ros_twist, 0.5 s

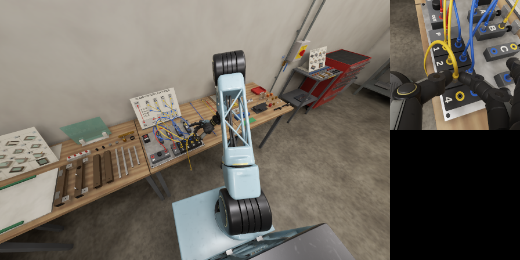R 658 -23 1000, 11 71 -70, 99 -13 3, 6, tips 0 -15 174, 30 95 176, 0 14 177, -30 96 176. Base. Head -17 49. Camera 15 180 1834, 63 -20 -75, -30 -96 0

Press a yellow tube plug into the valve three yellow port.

twist: {linear: {x: 0.012, y: 0.050, z: -0.035}, angular: {x: 0.00, y: 0.00, z: -0.01}}
gripper: {position: 0.000}
thumb: {thumb_x: 0.000, thumb_y: 0.000, thumb_z: 0.000}
index: {index_x: 0.000, index_y: 0.000, index_z: 0.000}
middle: {middle_x: 0.000, middle_y: 0.000, middle_z: 0.000}
ring: {ring_x: 0.000, ring_y: 0.000, ring_z: 0.000}
cmd_vel: {linear: {x: 0.000, y: 0.000}, angular: {z: 0.000}}
head: {pan: 0.00, tilt: 0.00}
